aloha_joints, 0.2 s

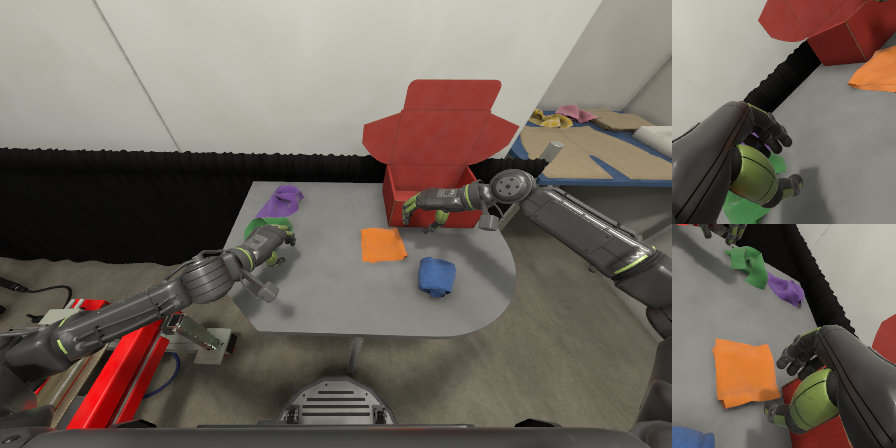R joints 56 60 -57 97 100 -54 -36, 504 -223 907, 9 16 -98, 49 85 18, 40, tips 15 20 124, 22 74 125, 4 74 125, -13 75 122, -28 76 109. L joints 30 56 -55 133 10 -52 54, 441 127 878, 38 -17 -91, -83 38 -41, 34, tips 15 -22 124, 21 -71 125, 4 -71 125, -13 -72 122, -28 -74 110. Torso joints 393. Base. Head 0 48. Camera 101 -5 1360, 67 0 -74, 0 -100 0
[0.521, 0.982, -0.951, 2.317, 0.176, -0.901, 0.951, 0.35, 0.015, -0.022, 0.124, 0.021, -0.071, 0.125, 0.004, -0.071, 0.125, -0.013, -0.072, 0.122, -0.028, -0.074, 0.110, 0.980, 1.049, -0.996, 1.701, 1.748, -0.941, -0.628, 0.41, 0.015, 0.020, 0.124, 0.022, 0.074, 0.125, 0.004, 0.074, 0.125, -0.013, 0.075, 0.122, -0.028, 0.076, 0.109, 0.393, 0.000, 0.000, 0.000, -0.002, 0.837]

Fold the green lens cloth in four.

[0.513, 0.999, -0.946, 2.315, 0.178, -0.879, 0.957, 0.35, 0.015, -0.022, 0.124, 0.021, -0.071, 0.125, 0.004, -0.071, 0.125, -0.013, -0.071, 0.122, -0.028, -0.074, 0.109, 0.987, 1.041, -1.001, 1.708, 1.732, -0.943, -0.609, 0.41, 0.015, 0.020, 0.124, 0.021, 0.073, 0.125, 0.004, 0.074, 0.125, -0.013, 0.075, 0.122, -0.028, 0.077, 0.109, 0.393, 0.000, 0.027, 0.000, -0.001, 0.837]
